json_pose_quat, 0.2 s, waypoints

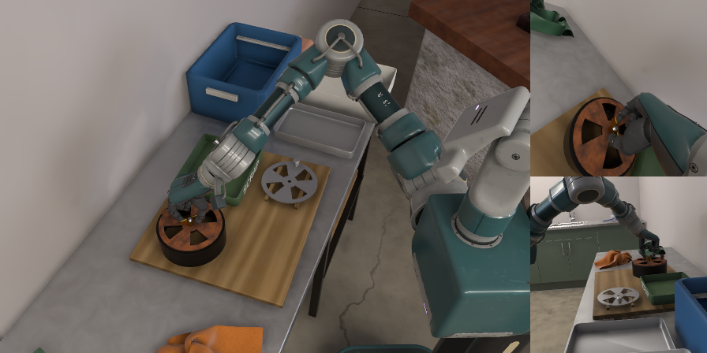R 572 -214 97, 2 -1 -100, 100 -6 2, 13, tips 15 27 124, 15 66 125, 7 44 74, -10 40 66, -22 39 58. Camera 410 461 976, -1 -67 -74, -100 2 0
{"arm": {"position": [0.572, -0.214, 0.097], "rotation": [0.008, 0.728, 0.685, 0.004], "gripper": 0.013, "thumb": [0.015, 0.027, 0.124], "index": [0.015, 0.066, 0.125], "middle": [0.007, 0.044, 0.074], "ring": [-0.010, 0.040, 0.066], "little": [-0.022, 0.039, 0.058]}}

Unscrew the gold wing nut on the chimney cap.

{"arm": {"position": [0.572, -0.215, 0.097], "rotation": [0.008, 0.729, 0.685, 0.005], "index": [0.015, 0.067, 0.125], "ring": [-0.010, 0.041, 0.066], "little": [-0.021, 0.039, 0.059]}}
